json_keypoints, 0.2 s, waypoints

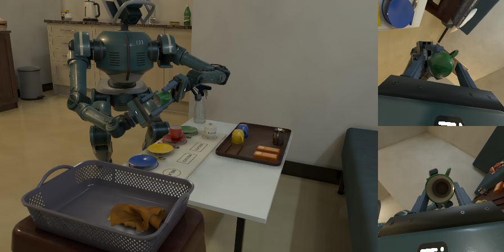R 543 74 244, 0 86 52, 68 38 -63, 58. L 541 88 253, 54 -79 -28, 48 1 88, 75. Base. Camera 1752 -201 543, -90 30 -31, 30 95 4
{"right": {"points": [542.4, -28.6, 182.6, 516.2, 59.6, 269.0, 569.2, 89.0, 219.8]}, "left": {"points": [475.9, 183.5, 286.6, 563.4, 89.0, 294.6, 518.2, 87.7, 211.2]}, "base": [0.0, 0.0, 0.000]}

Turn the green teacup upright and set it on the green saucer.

{"right": {"points": [542.6, -28.8, 182.8, 519.3, 60.9, 266.6, 566.6, 87.2, 222.8]}, "left": {"points": [475.7, 183.3, 286.6, 564.1, 89.0, 296.0, 517.3, 87.6, 209.8]}}
